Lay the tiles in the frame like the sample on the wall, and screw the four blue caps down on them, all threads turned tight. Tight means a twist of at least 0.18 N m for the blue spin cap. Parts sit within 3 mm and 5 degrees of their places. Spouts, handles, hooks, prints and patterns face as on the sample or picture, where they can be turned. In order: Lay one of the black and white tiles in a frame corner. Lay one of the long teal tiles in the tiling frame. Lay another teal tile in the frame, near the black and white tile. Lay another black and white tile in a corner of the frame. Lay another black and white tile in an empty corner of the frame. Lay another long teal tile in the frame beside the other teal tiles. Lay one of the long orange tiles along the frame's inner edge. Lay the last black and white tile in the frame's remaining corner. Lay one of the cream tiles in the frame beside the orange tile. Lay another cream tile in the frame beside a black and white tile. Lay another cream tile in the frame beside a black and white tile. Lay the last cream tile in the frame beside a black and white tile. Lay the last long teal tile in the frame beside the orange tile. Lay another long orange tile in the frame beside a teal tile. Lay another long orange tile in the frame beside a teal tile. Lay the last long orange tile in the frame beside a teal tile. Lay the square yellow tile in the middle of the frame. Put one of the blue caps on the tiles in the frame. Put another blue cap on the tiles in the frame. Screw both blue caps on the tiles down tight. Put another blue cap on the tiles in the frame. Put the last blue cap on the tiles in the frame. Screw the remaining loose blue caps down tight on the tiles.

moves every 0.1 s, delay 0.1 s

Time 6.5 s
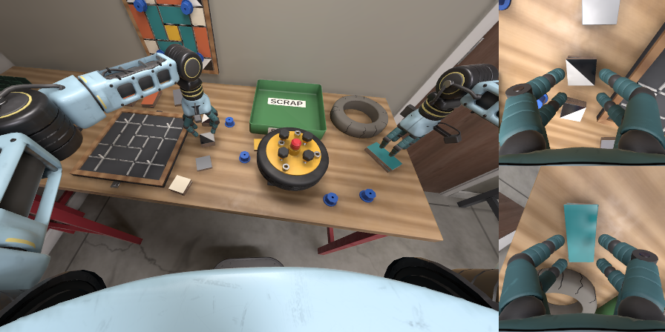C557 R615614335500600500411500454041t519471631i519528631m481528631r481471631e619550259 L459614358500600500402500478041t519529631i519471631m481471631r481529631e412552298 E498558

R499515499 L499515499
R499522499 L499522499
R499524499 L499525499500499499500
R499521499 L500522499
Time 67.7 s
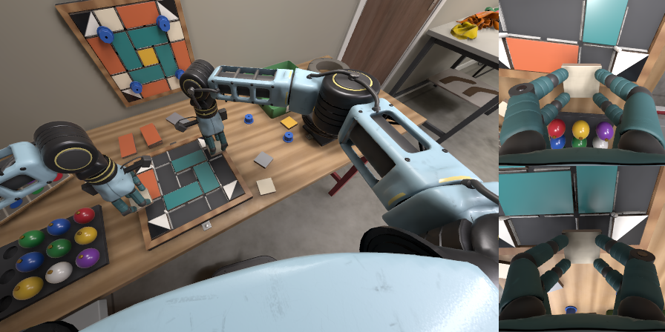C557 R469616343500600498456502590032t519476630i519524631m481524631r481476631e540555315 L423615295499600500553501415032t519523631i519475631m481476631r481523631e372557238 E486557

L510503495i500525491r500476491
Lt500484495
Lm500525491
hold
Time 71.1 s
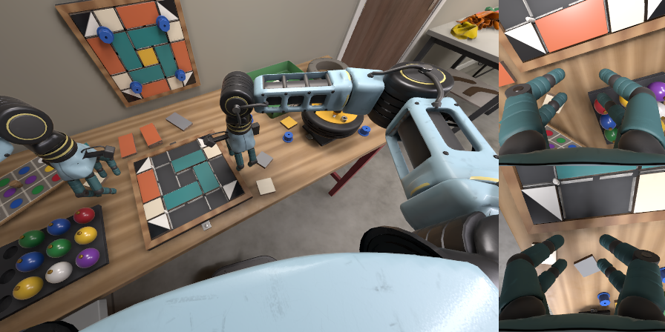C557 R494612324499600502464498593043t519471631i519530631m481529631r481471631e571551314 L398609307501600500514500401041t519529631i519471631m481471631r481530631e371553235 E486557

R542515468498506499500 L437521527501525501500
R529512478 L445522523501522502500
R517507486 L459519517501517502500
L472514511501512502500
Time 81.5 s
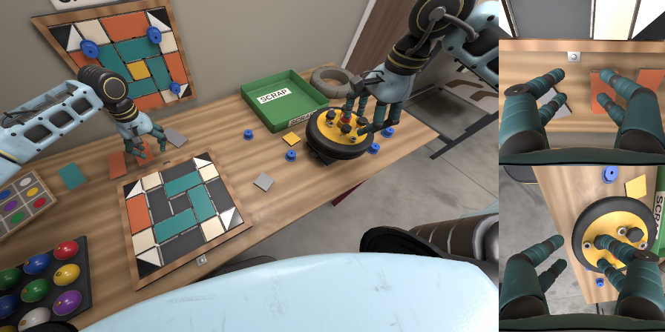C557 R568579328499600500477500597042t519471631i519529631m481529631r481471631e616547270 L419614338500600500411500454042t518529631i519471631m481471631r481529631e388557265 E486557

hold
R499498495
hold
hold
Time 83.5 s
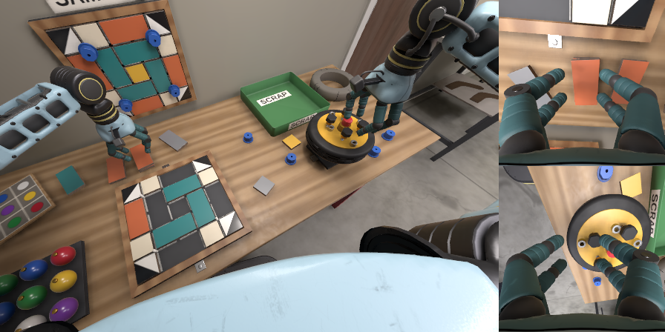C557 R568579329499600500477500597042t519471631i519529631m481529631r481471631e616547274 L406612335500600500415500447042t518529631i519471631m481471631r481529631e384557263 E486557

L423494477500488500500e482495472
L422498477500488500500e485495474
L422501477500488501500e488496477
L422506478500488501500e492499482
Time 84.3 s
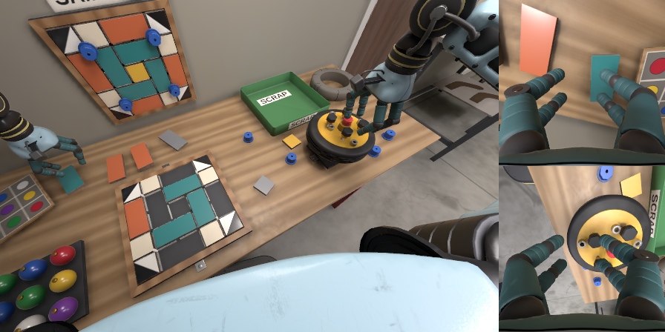C557 R568578329499600501477499597042t519471631i519529631m481529631r481471631e616547274 L357614323501600500432501427042t518529631i519471631m481471631r481529631e375555249 E486557

L470510490500495501500
L483506494
hold
hold
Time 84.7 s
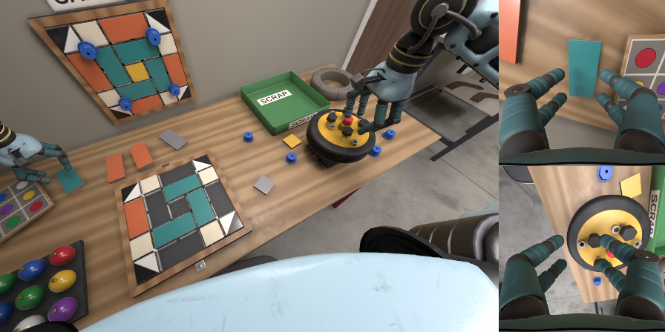C557 R568578329499600500477499597042t519471631i519529631m481529631r481471631e616547274 L349616321500600500435500424042t518529631i519471631m481471631r481529631e375556249 E486557

hold
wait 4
L502499500
hold
hold
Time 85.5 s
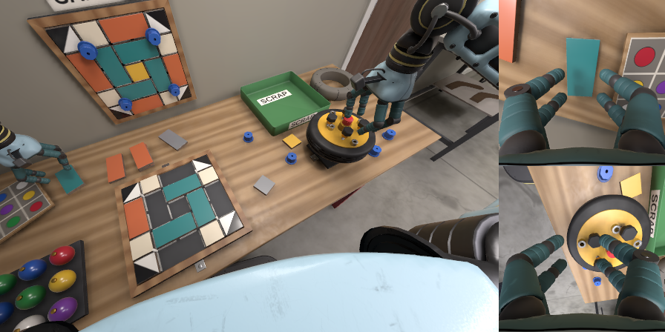C557 R568578329499600500477499597042t519471631i519529631m481529631r481471631e616547274 L349617321500600500435500424042t518529631i519471631m481471631r481529631e375556249 E486557

hold
hold
L500507498500502500500
L500515498500503500500
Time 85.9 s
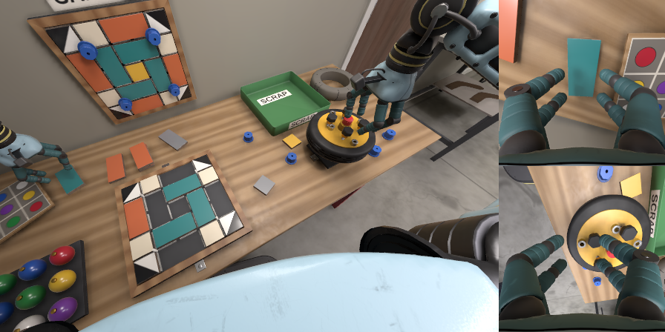C557 R568578329499600500477499597042t519471631i519529631m481529631r481471631e616547274 L349617321500600500435500424042t518529631i519471631m481471631r481529631e375556249 E486557

L501523498500504500500
L501526499
L501524499501503500500
L501518499t500495500i500504500m500504500r500495500
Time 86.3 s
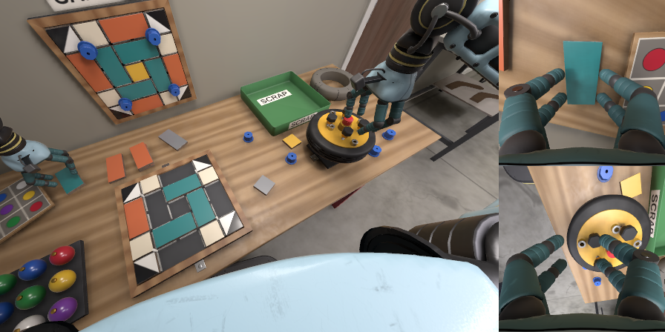C557 R568578329499600500477499597042t519471631i519529631m481529631r481471631e616547274 L349624321500600500432500426042t518529631i519471631m481471631r481529631e376558250 E486557

L500511498
L500506499i500504500m500505500
Lt500496500i500504500m500504500r500496500
Lt500490497i500515496m500516496r500484496
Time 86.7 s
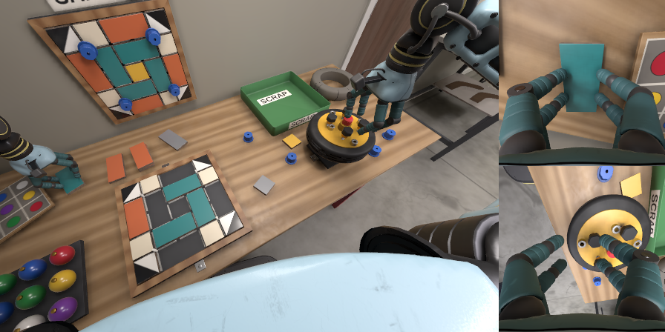C556 R568578329499600500477499597042t519471631i519529631m481529631r481471631e616547274 L349627321500600500432500427034t518525631i519475631m481475631r481525631e376560250 E486557

Lt500479493i500530488m500530488r500469487
Lt500475489i500537482m500537481r500463481
Lt500477491i500534484m500534484r500466484
Lt500479492i500531486m500531486r500468486
L500501499t500481493i500529488m500529488r500471488
L500497499i500528488m500528488r500472488
L501489499t500482494i500527489m500527489r500473489
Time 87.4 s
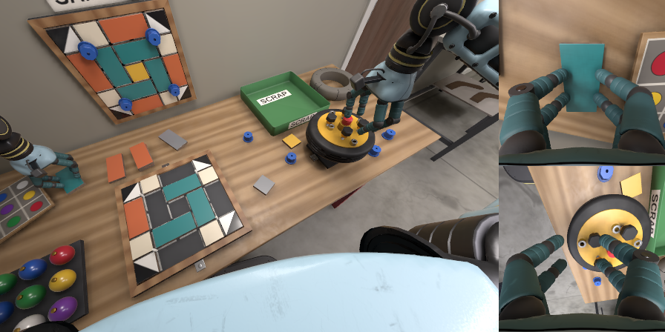C556 R567578329499600500477499597042t519471631i519529631m481529631r481471631e616547275 L349627321500600501431500427032t518524631i519476631m481476631r481524631e376560250 E486557

L502475498
L507461497500501500500t500483494i500526490
L524456491500503500500
L543461485500505500500m500526490r500474490
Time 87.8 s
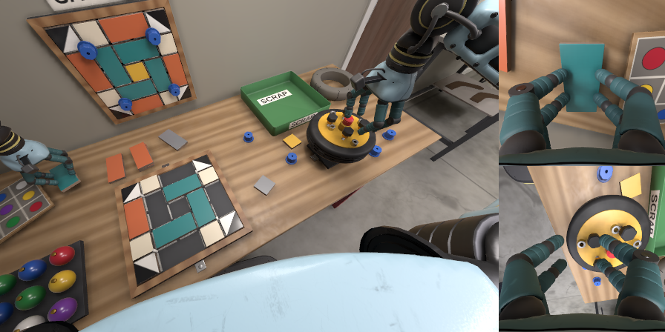C557 R568578329500600500477500597042t519471631i519529631m481529631r481471631e616547274 L350620321500600500431500428032t518524631i519476631m481476631r481524631e375558248 E486557

L560470480500507500500e489488468
L569479477500508500500i500525490e491490470
L574485475499508499500
L577490474499509499500m500525490r500475490
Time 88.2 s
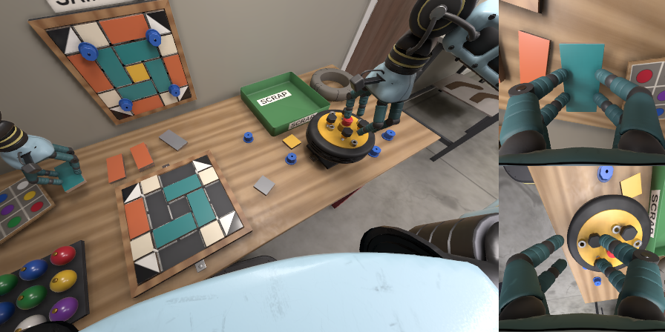C557 R568579329500600500477500597042t519471631i519529631m481529631r481471631e616547274 L367611315499600501426500433032t518524631i519476631m481476631r481524631e371555239 E486557

L578494474499509499500t500484494
L578498474499509499500
L577501474499509499500
L577504474499509498500
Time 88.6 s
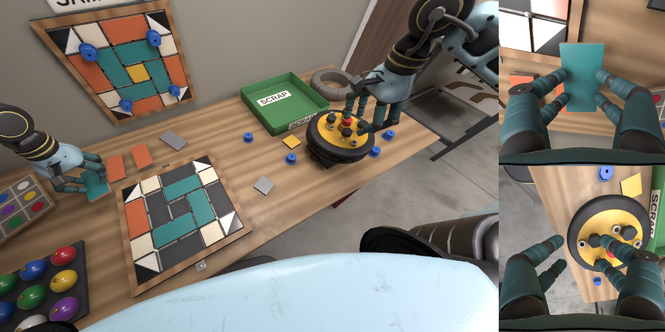C556 R568579329500600500477500597042t519471631i519529631m481529631r481471631e616547274 L391610307499600501420499440032t518524630i519476631m481476631r481524631e370554233 E486557

L576509474499509498500t500483494i500526490m500527489r500473489
L575513474500509499500e504505517
L568515476500509499500
L559516479500508499500
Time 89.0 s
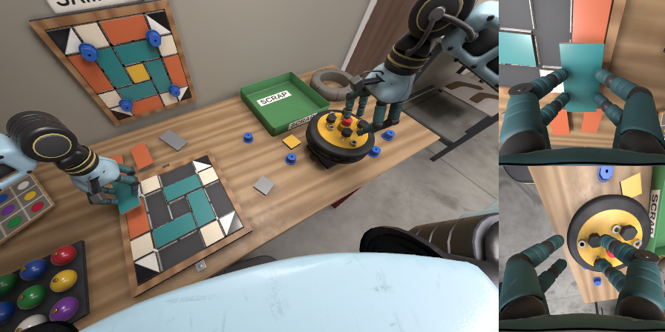C556 R568579329500600500477500597042t519471631i519529631m481529631r481471631e616547274 L414613299499600501415499448032t518524630i519476631m481476631r481524631e370555235 E486557

L545513484
L531510489499504499500
L518506493
hold
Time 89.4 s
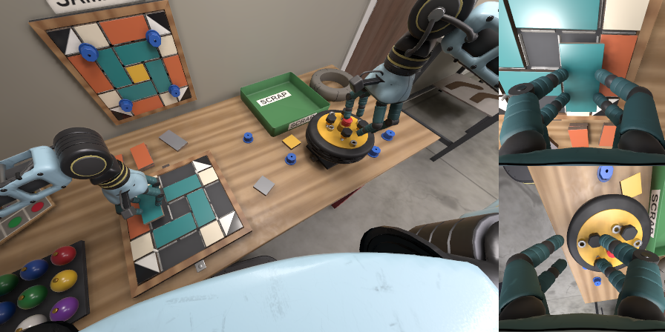C557 R567579329499600500477500597042t519471631i519529631m481529631r481471631e616547274 L428617294499600500412499453032t518524630i519476631m481476631r481524631e372558241 E486557

L503500497500501499500
hold
L500499499
hold
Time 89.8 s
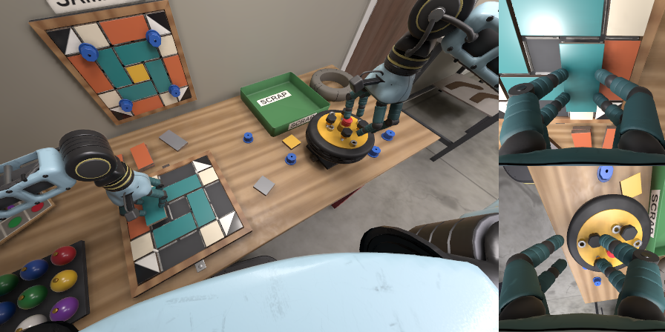C557 R568579329499600500477500597042t519471631i519529631m481529631r481471631e616547274 L429617294500600500411500454032t518524630i519476631m481476631r481524631e372558242 E486557

hold
hold
hold
L499500499
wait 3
L500503499
L500508499
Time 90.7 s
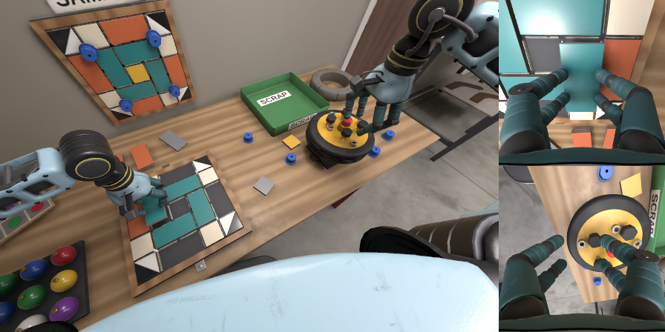C557 R568579329499600500477500597042t519471631i519529631m481529631r481471631e616547274 L429618294500600500411500454032t518524630i519476631m481476631r481524631e372558242 E486557

L500513499
L500516499
L500516498
L500514499
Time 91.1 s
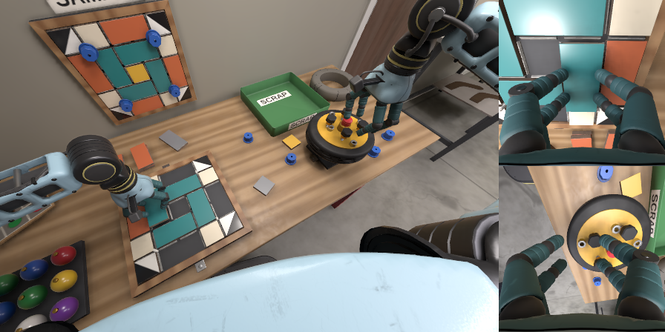C557 R568579329499600500477500597042t519471631i519529631m481529631r481471631e616547274 L429622294500600500411500454032t518524630i519476631m481476631r481524631e373560242 E486557

L500510498
hold
L500502499
hold
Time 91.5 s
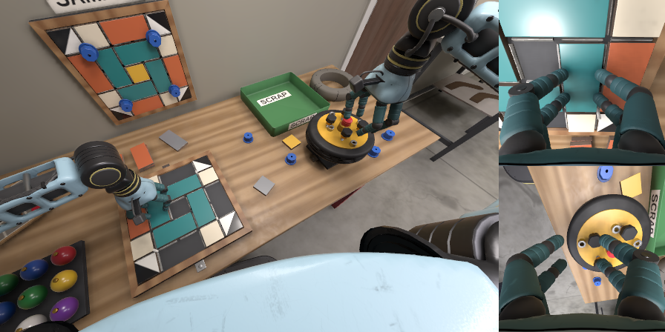C557 R568579329499600500477499597042t519471631i519529631m481529631r481471631e616547274 L429625294500600500411500454032t518524630i519476631m481476631r481524631e373561242 E486557

L500501499500499500500
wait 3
L499500499m500526490r500474490
L499499499t500488496i500519493m500520493r500481493
Lt500498499i500506498m500506498r500494498
L500497499t500505500i500497500m500497500r500504500
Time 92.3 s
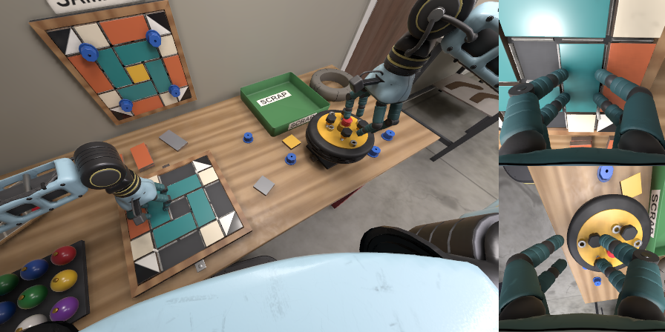C556 R567579329499600500477500597042t519471631i519529631m481529631r481471631e616547274 L429625294500600500411500454032t518524630i519476631m481476631r481524631e373561242 E486557

L500494499t500506500i500495500m500495500r500506500
L499489500t500506501i500494501m500494501r500506501
L496478502t500503501i500496501
L489468507m500498500r500501500
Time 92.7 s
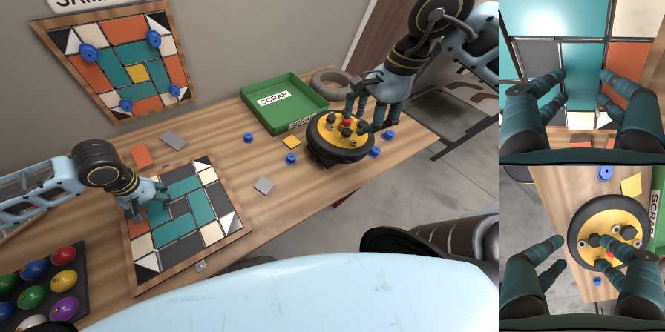C556 R568579329499600500477500597042t519471631i519529631m481529631r481471631e616547274 L429623294500600500411500453042t518529631i519472631m481472631r481529631e373560242 E486557

L475467518t500499500
L461473530
L449481539500499500500e499490501
L443488544e501493506
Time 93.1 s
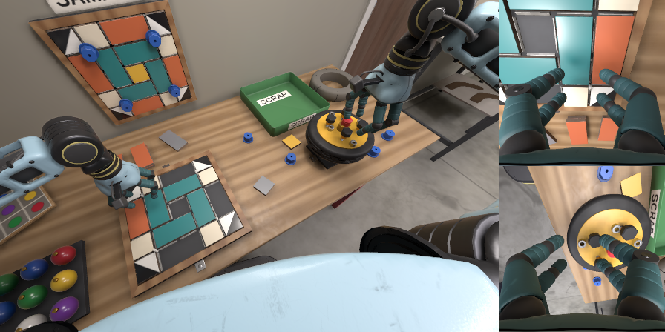C556 R567579329499600500477499597042t519471631i519529631m481529631r481471631e616547274 L421614300500600500412500453042t518529631i519471631m481471631r481529631e372557241 E486557

L441493545e503495511
L440498546501499501500e505498516
L440504545501499501500
L442510544
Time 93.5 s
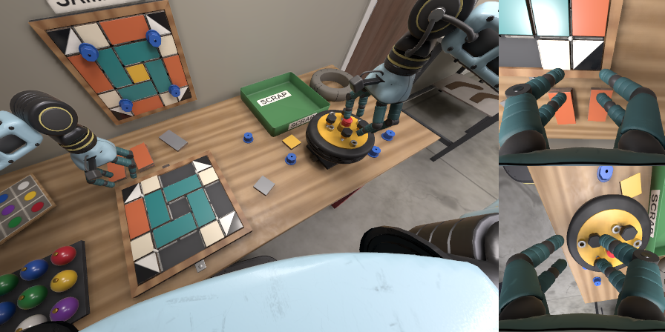C557 R568579329499600500477499597042t519471631i519529631m481529631r481471631e616547274 L401612317501600499412500452042t518529631i519471631m481471631r481529631e373555246 E486557

L447514540501499501500
L454516534501499501500
L465514525
L476511517
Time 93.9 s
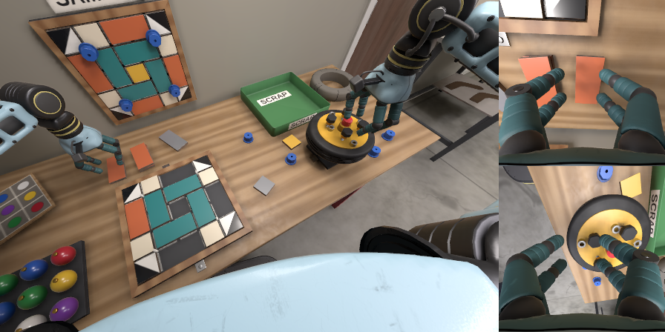C557 R568579329499600500477499597042t519471631i519529631m481529631r481471631e616547274 L387615328501600499413501451042t518529631i519471631m481471631r481529631e376557251 E486557

L486506509
hold
hold
hold
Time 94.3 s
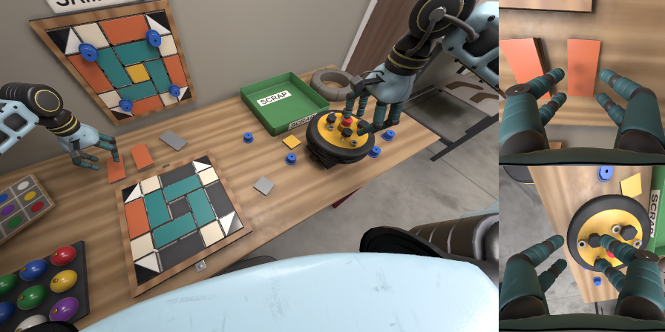C557 R568579329499600500477499597042t519471631i519529631m481529631r481471631e616547274 L382617332500600500413500451042t518529631i519471631m481471631r481529631e378558255 E486557

hold
L501508499500502500500
L501516499500503500500
L501524499500504500500
L500526499501504500500
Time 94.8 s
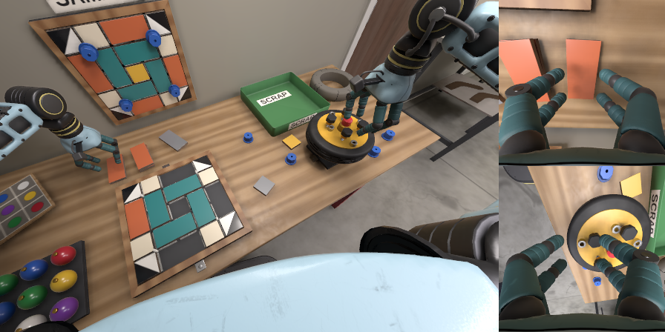C557 R568579329499600500477499597042t519471631i519529631m481529631r481471631e616547274 L383620332500600500412500453042t518529631i519471631m481471631r481529631e378559255 E486557

L500523499
L500518499t500495500i500505500m500505500r500495500
L500511499
L500507499t500495500i500505500
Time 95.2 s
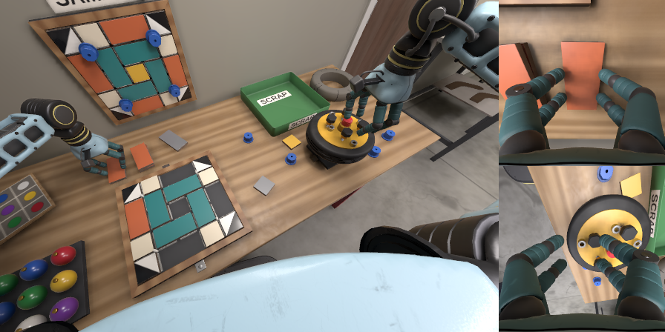C557 R568579329499600500477499597042t519471631i519529631m481529631r481471631e616547274 L383628332500600500410500456036t518526631i519473631m481473631r481526631e379562255 E486557

Lt500499500i500502500m500501500r500499500
Lt500490497i500516495m500515496r500485496
Lt500481493i500529488m500528489r500472489
L500503499500500500500t500477491i500534484m500533484r500466484
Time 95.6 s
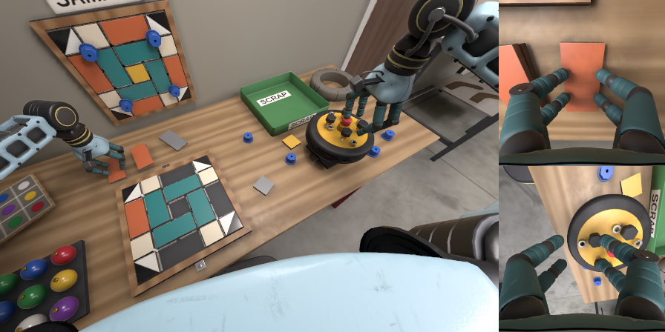C556 R567579329499600500477499597042t519471631i519529631m481529631r481471631e616547274 L382628332500600501410500456032t518524631i519476631m481476631r481524631e379562256 E486557

Li500532485m500532485r500467485
Lt500479492i500531486m500531486r500469486
L500502499i500530487m500529487r500470487
L500498499t500480493m500529488
L500492499i500529488r500471488
L501480499500496500500
L504468498500491500500e497486499
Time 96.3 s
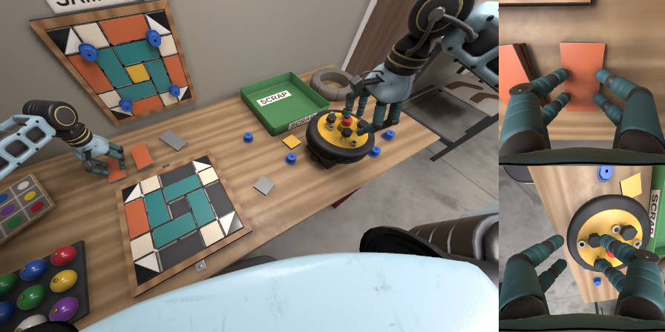C557 R568579329499600500477500597042t519471631i519529631m481529631r481471631e616547274 L383627332500600500410500456032t518524631i519476631m481476631r481524631e379562255 E486557

L515461496500482500500t500481493i500528488m500528488r500472488
L529460494500474500500m500527489r500472489
L544468493500465500500
L554478492499458500500
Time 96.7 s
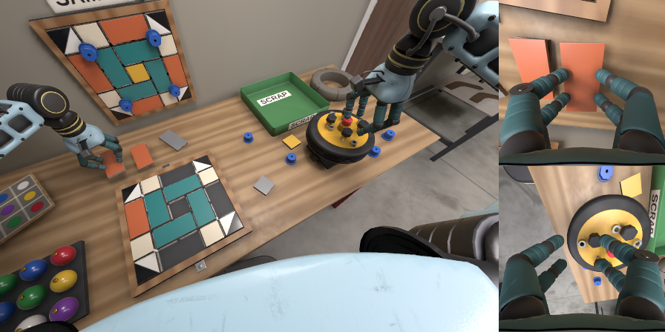C557 R568579329499600500477499597042t519471631i519529631m481529631r481471631e616547274 L388616331500600501421500439032t518524631i519476631m481476631r481524631e378557254 E486557

L561487491499454500500
L563492490499452499500
L565497490500451499500e508502513
L565500490500451499500e510502516
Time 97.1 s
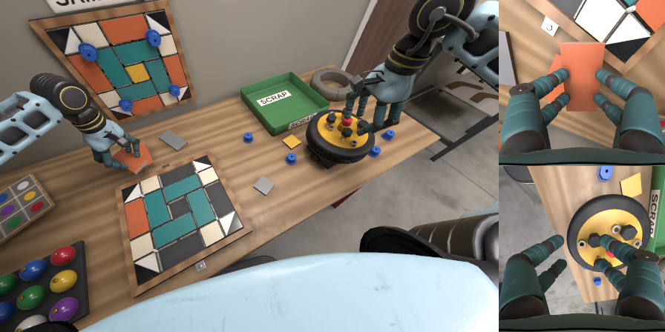C557 R568579329499600500477500597042t519471631i519529631m481529631r481471631e616547274 L406612328499600500459500409032t518524631i519476631m481476631r481524631e379557256 E486557

L564505490500451500500
L562509490500452500500
L557513491500455499500
L549513492500459499500
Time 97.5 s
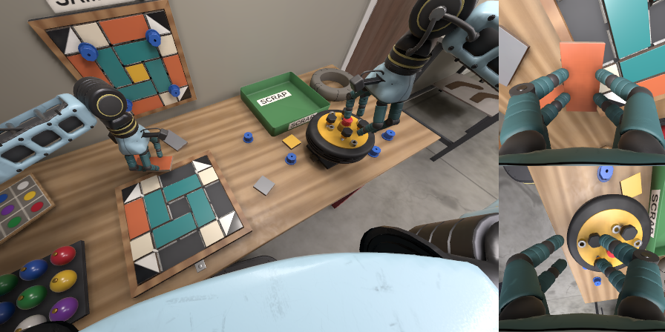C557 R568579329499600500477500597042t519471631i519529631m481529631r481471631e616547274 L428614325499600500516500401032t518524631i519476631m481476631r481524631e383559263 E486557

L537511493500468499500
L525508495500478499500
L514504496500487499500
hold
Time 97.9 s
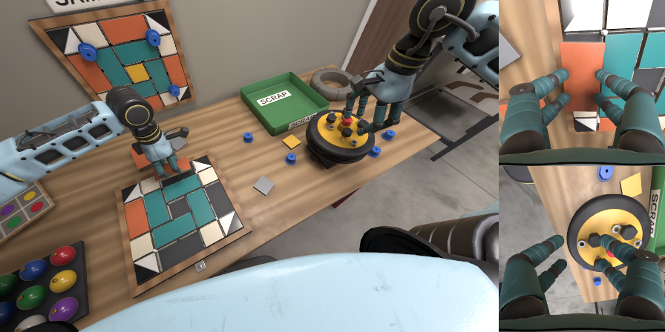C557 R568579329499600500477500597042t519471631i519529631m481529631r481471631e616547274 L437617323500600500543500410032t518524631i519476631m481476631r481524631e386561266 E486557

hold
hold
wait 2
L498503499
L498508499500499500500
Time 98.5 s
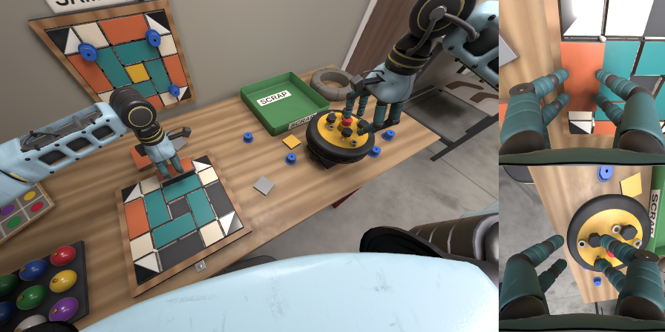C557 R568579329499600500477500597042t519471631i519529631m481529631r481471631e616547274 L438617323500600500546500411032t518524631i519476631m481476631r481524631e387562266 E486557

L498513499
L498516499
L499515499
L499513499
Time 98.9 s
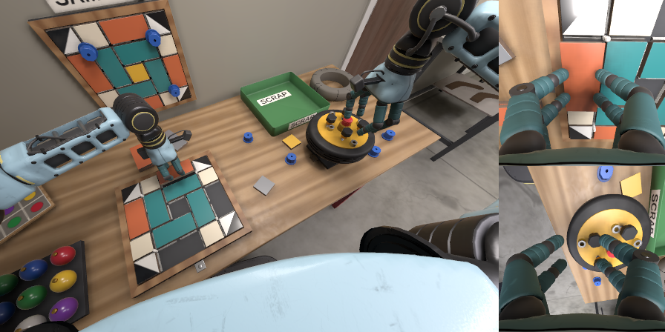C557 R568579329499600500477500597042t519471631i519529631m481529631r481471631e616547274 L438621323500600499547500412032t518524631i519476631m481476631r481524631e387563266 E486557

L500510499
L500506499501500500500
hold
hold
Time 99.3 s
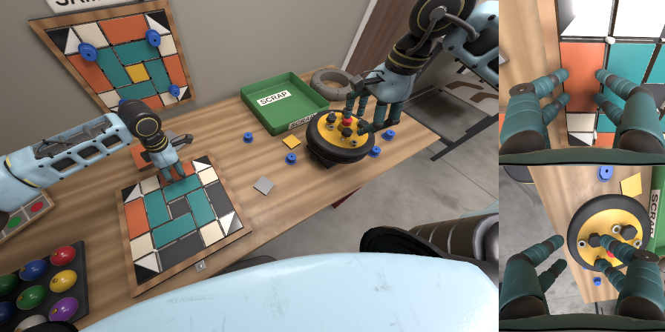C557 R568579329499600500477500597042t519471631i519529631m481529631r481471631e616547274 L438625323500600500547500412032t518524631i519476631m481476631r481524631e387565266 E486557

hold
L499500499500500500500t500482494i500527489r500473489
Lt500487496i500520493m500520493r500480493
L499499499t500497499i500506498m500506498r500494498
L499498499t500504500i500496500m500496500r500504500
L499496499t500505500i500494500m500495500r500505500
L499492499500501500500t500506501m500494501r500506501
